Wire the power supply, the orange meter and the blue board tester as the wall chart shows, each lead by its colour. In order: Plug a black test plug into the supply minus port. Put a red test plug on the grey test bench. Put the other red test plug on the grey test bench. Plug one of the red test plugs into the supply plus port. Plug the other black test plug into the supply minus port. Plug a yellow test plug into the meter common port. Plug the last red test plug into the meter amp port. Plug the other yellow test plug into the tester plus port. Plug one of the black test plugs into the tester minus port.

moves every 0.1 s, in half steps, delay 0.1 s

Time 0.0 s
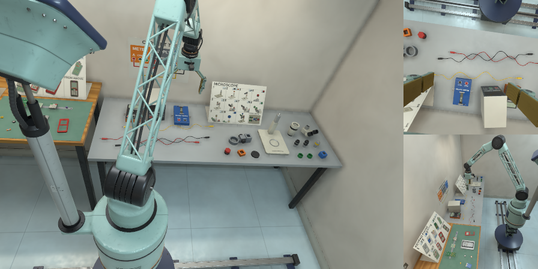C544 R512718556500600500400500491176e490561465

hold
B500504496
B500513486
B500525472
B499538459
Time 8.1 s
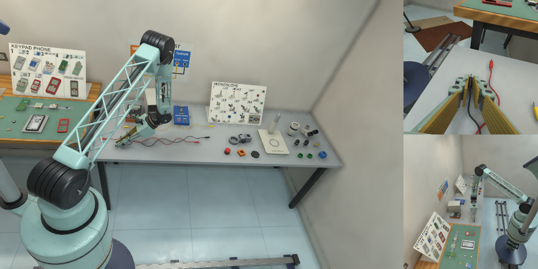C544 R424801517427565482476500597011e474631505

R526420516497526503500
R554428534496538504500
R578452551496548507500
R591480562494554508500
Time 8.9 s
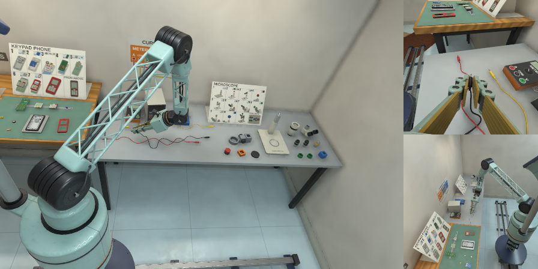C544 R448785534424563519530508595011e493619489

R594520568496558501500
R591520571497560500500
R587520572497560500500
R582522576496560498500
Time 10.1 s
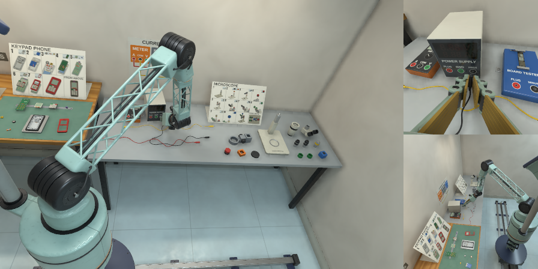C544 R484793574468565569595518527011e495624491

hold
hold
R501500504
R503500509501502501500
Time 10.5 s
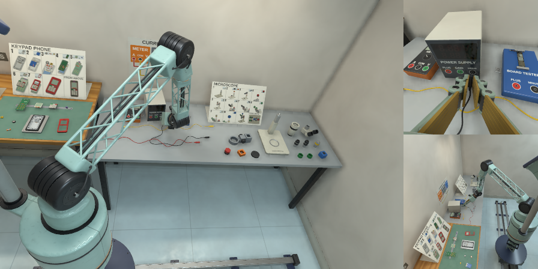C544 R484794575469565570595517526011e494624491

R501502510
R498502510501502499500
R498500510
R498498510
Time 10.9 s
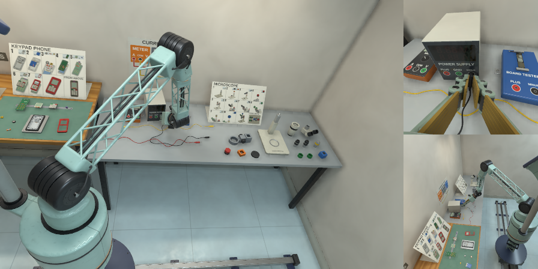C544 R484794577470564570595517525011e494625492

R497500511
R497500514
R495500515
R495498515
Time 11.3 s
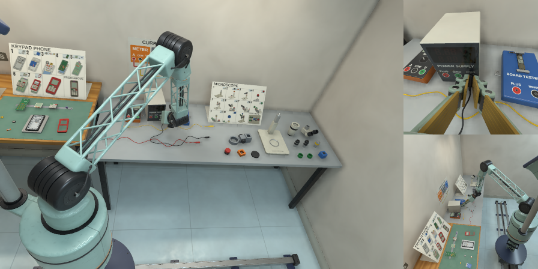C544 R484794578470565570595517525011e492625493

R495498518
R497498520
hold
R498500507
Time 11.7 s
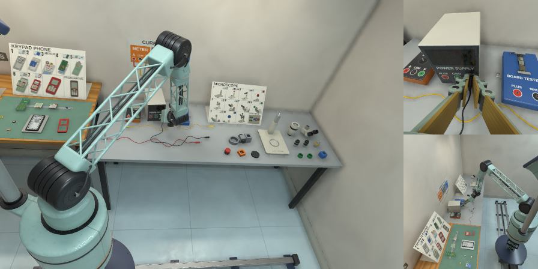C544 R483794580470565569595517525011e491625493

R498500504
hold
R498500504501500501500
hold
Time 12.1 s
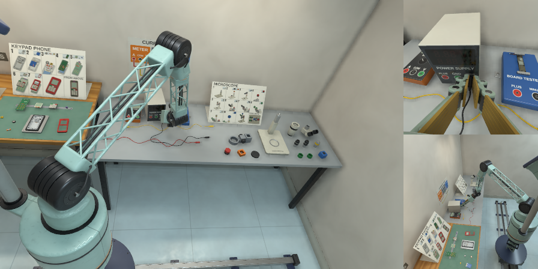C544 R483794580471565570595517524011e491625493

hold
R500500503
R499500501501500501515
hold
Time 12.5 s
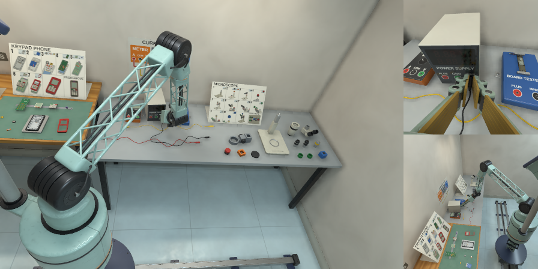C544 R483794580470565570595517525011e492625493

hold
hold
hold
hold
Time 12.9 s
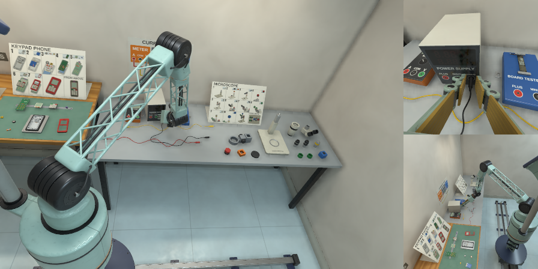C544 R483794580470564571595517525026e492626493

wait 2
R504494493
R508486485497502500500
R516474471493506504500
R521466461486512505500
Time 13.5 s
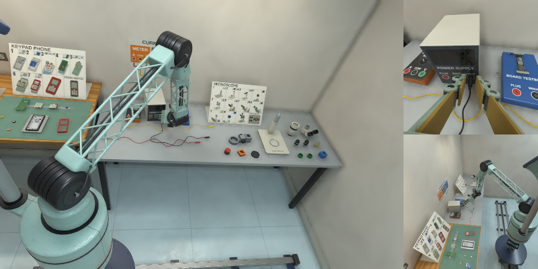C544 R484792578471564571596518524026e492624492

R533466453477520508500
R540468455467526509500
R549478456462532509500
R552484459460536504500
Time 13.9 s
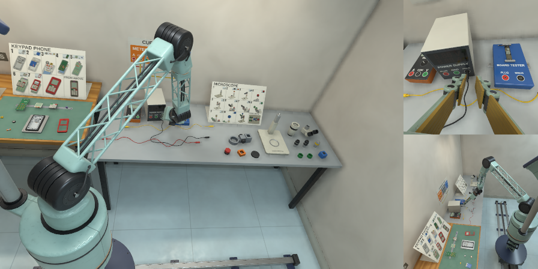C544 R490786570476572565596525508026e491612485

R555490459462542500500
R555492462463544496500
R555494465468544492500
R555498468471544489500
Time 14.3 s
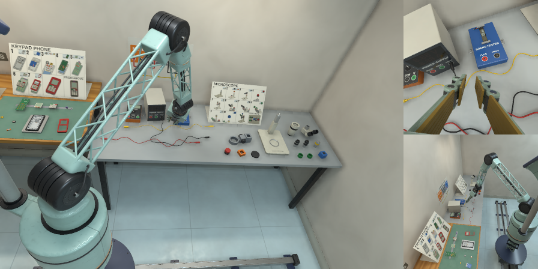C544 R502783561489586550593526475026e486602481

R553502469476544487500
R552502471479544484500
R542504472483540485500
R533502483488530487500
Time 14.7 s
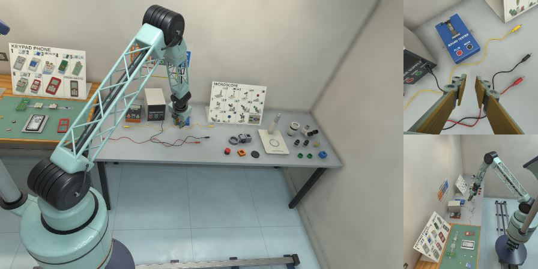C544 R513783554508593536582515444026e480598481

R526502487492524488500
R523502489493520487500
R523504489496520487500
R527504485498524486500
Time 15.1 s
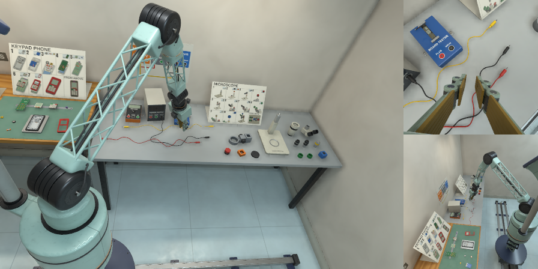C544 R518784551518594529572507430026e477598483

R537508479499532482500
R545508475499538479500
R552512473501542475500
R553516472505544470500
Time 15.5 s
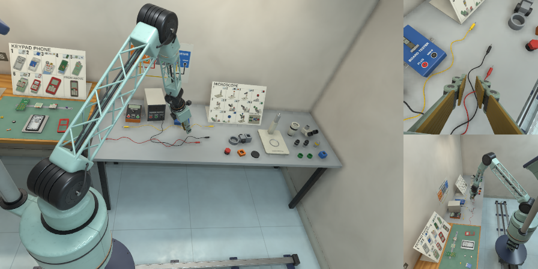C544 R526785547534591522555500416026e475600485

R549518473509542469500
R540522479512536472500
R529522487509526478500
R517522495506516483500
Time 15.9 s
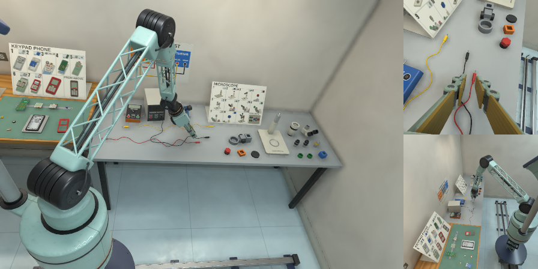C544 R536788541554583515528499404026e473607492

R510514499503508489500
R503508500
hold
hold
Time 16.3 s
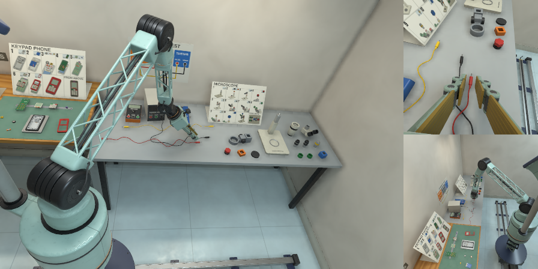C544 R539791541561578513521500402026e472613496

hold
hold
R508522500
R517540501500502500500
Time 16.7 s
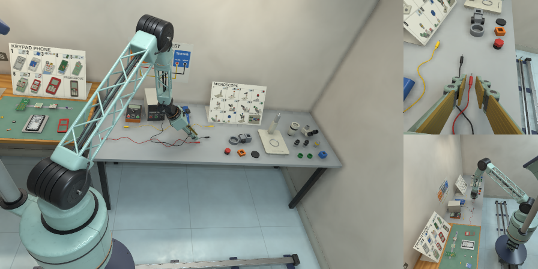C544 R539792541562578513521500402026e472613497

R520548501
R517538501
R511526500
R507518502
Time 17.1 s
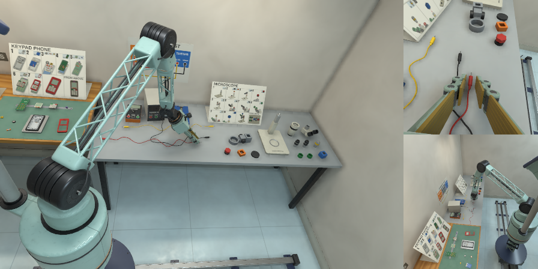C544 R542800541562578512520500402026e475621500

R503504500
hold
hold
R500500500
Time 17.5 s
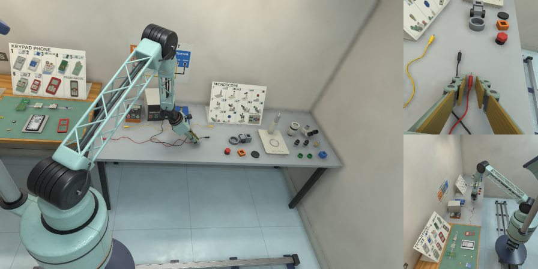C544 R543802541562578513520500402026e477623500

hold
R500502500500500500474
hold
hold
hold
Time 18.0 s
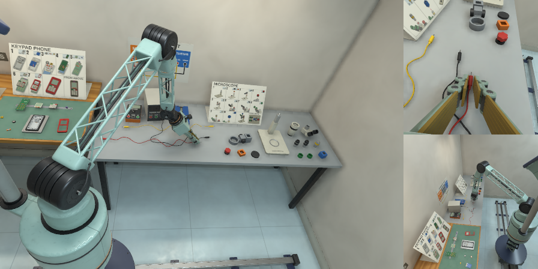C544 R543802541562578513520500402011e477623500

hold
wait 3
R500486500
R499470501
R493442501500496503500
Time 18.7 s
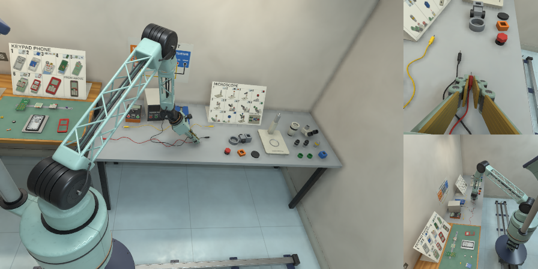C544 R543800541562577513520500402011e477622500

R483426502497490506500
R457424504490478512500
R433438511485468519500
R416456513481460523500
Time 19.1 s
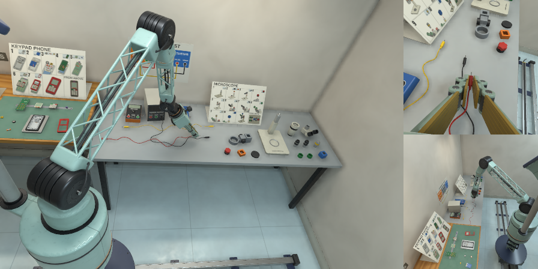C544 R537786542556581516531497405011e473609493

R410470516482456528500
R409484517485454528500
R408490515491452528500
R405496515495450527500
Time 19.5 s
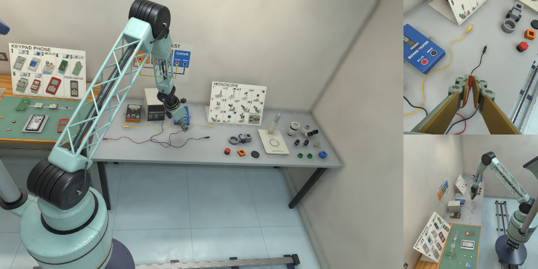C544 R519780545538590521559494420011e468596486

R408498515498450527500
R432502512501462521500
R459504506501478516500
R474504502502486511500
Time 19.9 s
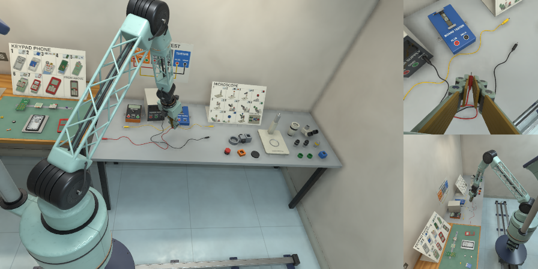C544 R503780548519595527580501441011e467591482

R477504499500488508500
R483500505503488506500
R479506501503490506500
R479504501503490506500
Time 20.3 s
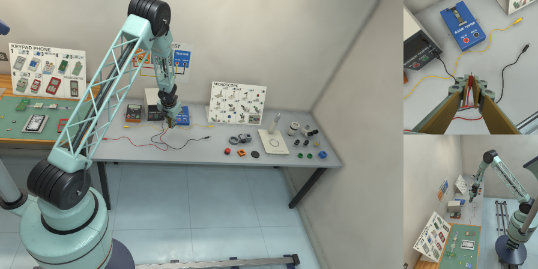C544 R499778550512595530585505447011e468591482

R492486532508488503500
R444554435491488511500
R503506506499500501500
hold
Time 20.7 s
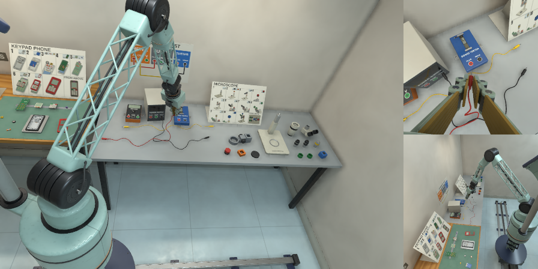C544 R503766564513591538587508451011e467586478

R562438636522498488500
hold
hold
R602408682532498476500
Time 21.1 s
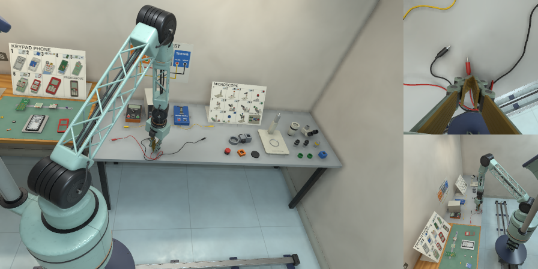C544 R478803514495600508586508450005e474602489

R576410645526498481500
R537426572
hold
hold
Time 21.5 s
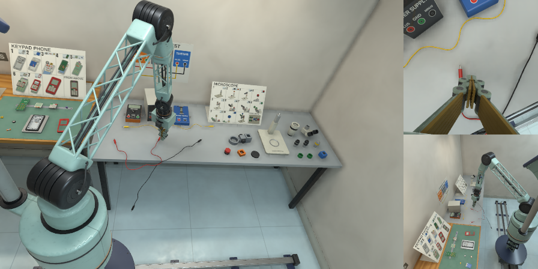C544 R489794534503598519587506451000e471597486

hold
hold
hold
hold
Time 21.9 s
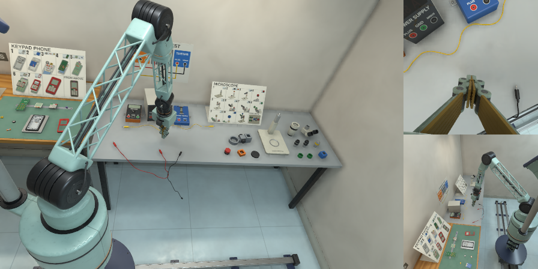C544 R490792535504598520587506451000e470596486

hold
hold
hold
hold
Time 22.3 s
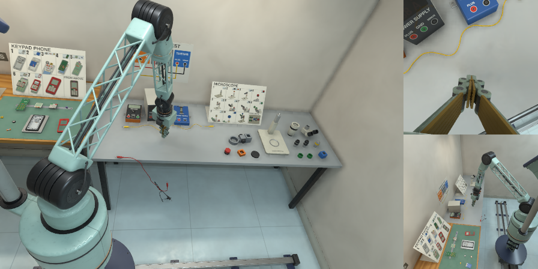C544 R490791535504598520587506451000e470596486

hold
hold
hold
hold
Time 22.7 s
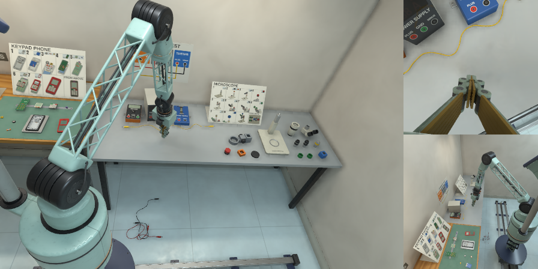C544 R490791535504598520587506451000e470596486

hold
hold
hold
hold
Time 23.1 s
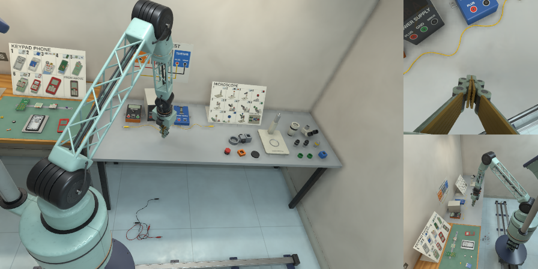C544 R490791535504598520587506451000e470596486

hold
hold
B500500494
B500500482
B500500468
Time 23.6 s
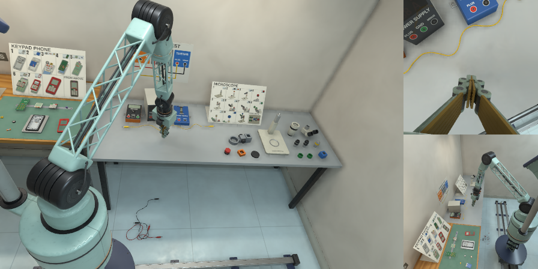C544 R490791535505598520587506451000e471596485

B500500455
B500500443
B500500434
B500500427
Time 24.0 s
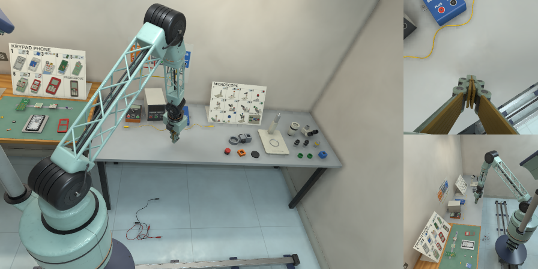C544 R507791527507598520582506443000e485596477

B500500423
B500500421
B500500422
B500500427
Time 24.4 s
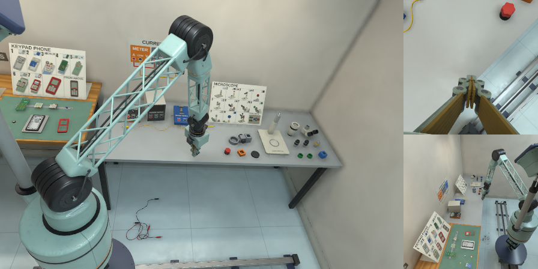C544 R544791498511598518566507425000e509596458

B500500434
B499500443
B499500454
B500500467
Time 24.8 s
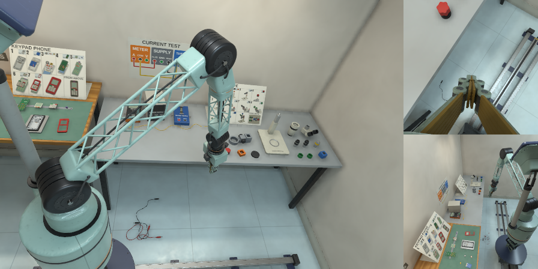C544 R568791470513598516550507414000e526596437

B501500482
hold
hold
hold
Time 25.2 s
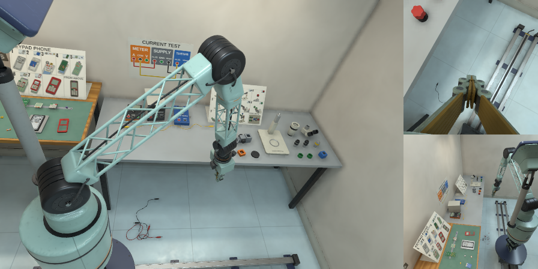C544 R575791460515598515544507411000e531596429

hold
hold
hold
R500502500500500500500
R500512500e500512500
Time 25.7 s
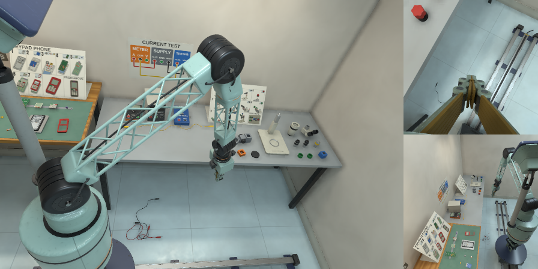C544 R574791460515598514544506411000e530596430

R500528500e500528500
R500544500e502544500
R500552500e505552503
R500550500e504548501
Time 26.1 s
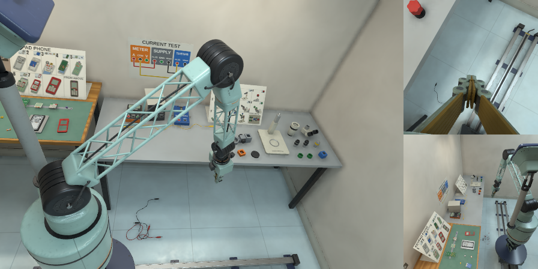C544 R574797460515598514544506411000e531601430

R502546500e502544500
R502540500e500542500
R500540500e498540500
R500540500e498542500
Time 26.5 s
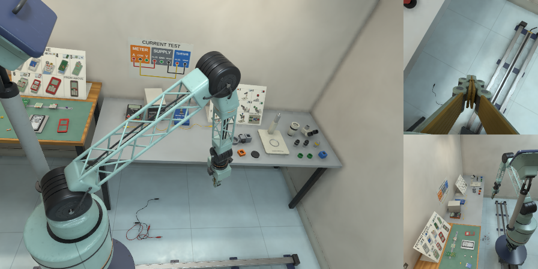C544 R574807460515598514544506411000e531611431

R500542500e500544500
R502544500e500544500
R500540500e498542500
R500532500e493534496
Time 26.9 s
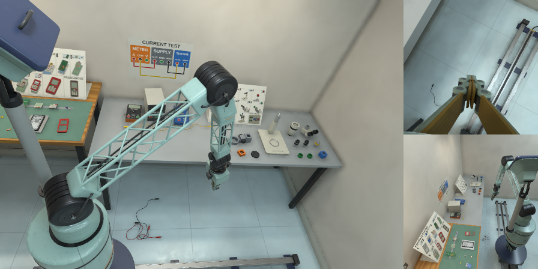C544 R574816460515598514544506411000e531620430

R500516500e493520496
hold
hold
hold
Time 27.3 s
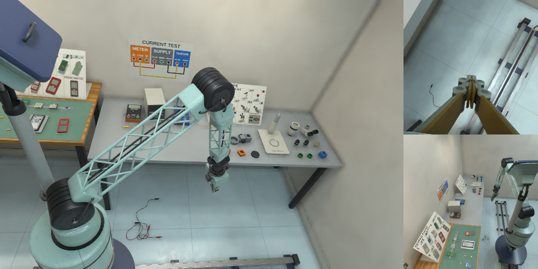C544 R574820460515598514544506411000e530625430

hold
R498504500502500500530
R496512499505498505500
R491524496510494512500
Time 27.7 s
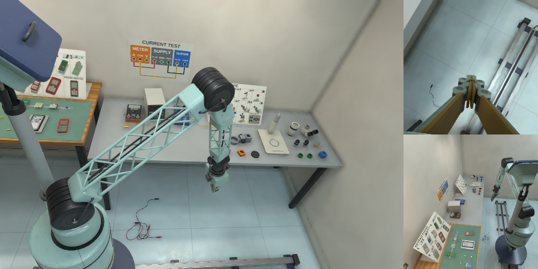C544 R574820460515598515544507411000e530625430

R479546493518486520500
R468566489525478528500
R457586489525466528500
R448598487520454523500
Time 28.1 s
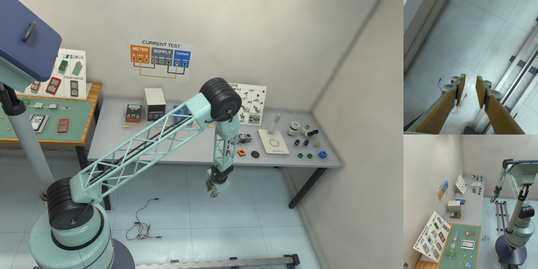C544 R571827459504597523549518415030e540633424

R445602490517446516500
R447596490514444509500
R451592491513446505500
R453588492514446503500
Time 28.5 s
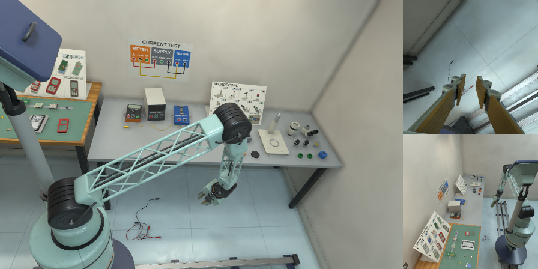C544 R561847457481593531570536438030e554655421

R455586492514446503500
R454584494514446501500
R454584494515446499500
R456584495515446497500
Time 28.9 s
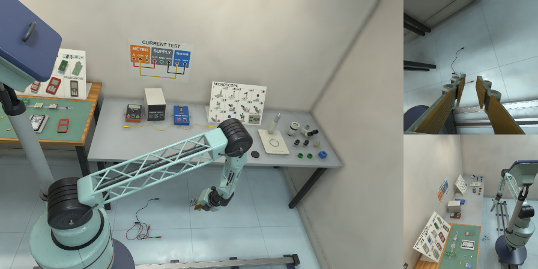C544 R550867455464589529588542479030e562675423

R456584496515446497500
R454586496515446497500
R452588496515448495500
R452590496517448496500
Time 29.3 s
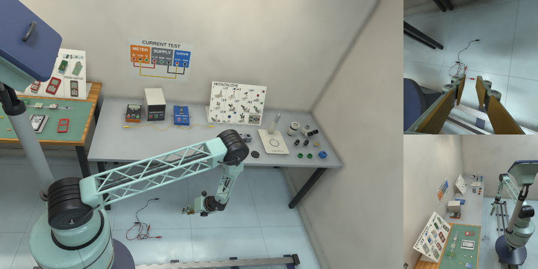C544 R540885454454586522589542520030e564695429

R452588496517448496500
R456584497516448493500
R460578497518448492500
R460576497518448494500
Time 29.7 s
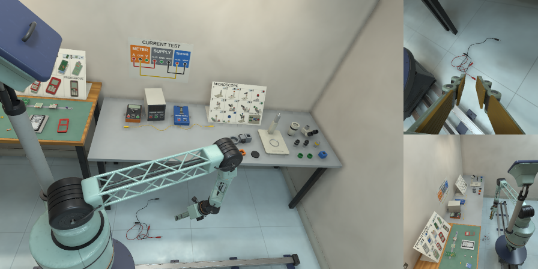C544 R530903453449585515574535557030e564714436

R460576497518448494500
R460576497518448494500
R460578497520448494500
R462580498520448494500
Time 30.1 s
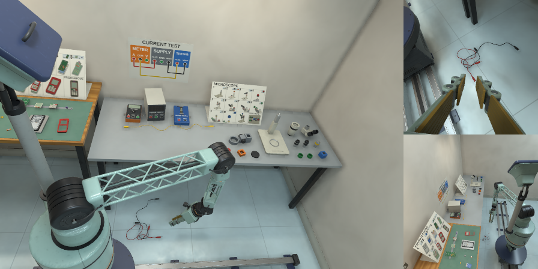C544 R522919452447584506547524585030e560730443

R458586497519450496500
R455592498519450496500
R454604496517452496500
R453610498515456495500
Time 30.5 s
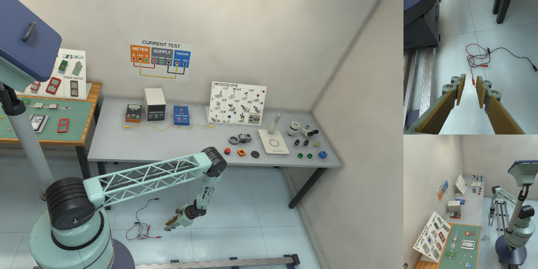C544 R513937452447585498512510599030e554748450

R460606497513468495500
R469594499510480494500
R483572502
R489552502
